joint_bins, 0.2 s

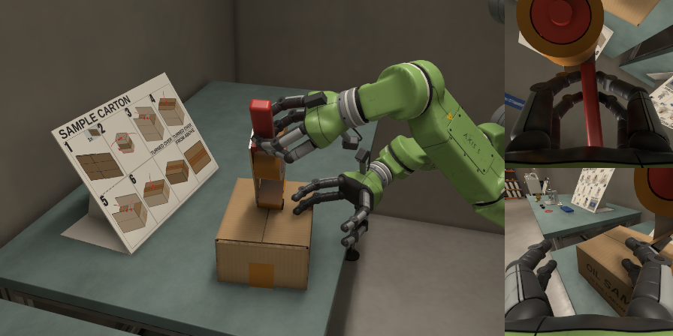R joints -28 -44 51 85 67 -29 34, 455 102 127, 64 75 -19, 76 -64 4, 108, tips 18 -62 146, 18 62 147, -18 62 146, -18 -63 147. L joints -3 -32 64 105 36 -88 -43, 559 130 304, 87 -22 -45, 0 90 -44, 15, tips 19 15 144, 18 -16 144, -18 -13 144, -18 18 146. Torso joints 660. Base. Camera 452 887 651, 15 -87 -47, -99 -17 -1

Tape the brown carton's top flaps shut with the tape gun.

128 128 128 128 128 128 128 219 128 128 128 128 128 128 128 128 128 128 128 128 149 127 129 126 151 126 117 0 128 128 128 128 128 128 128 128 128 128 128 128 128 128 128 128
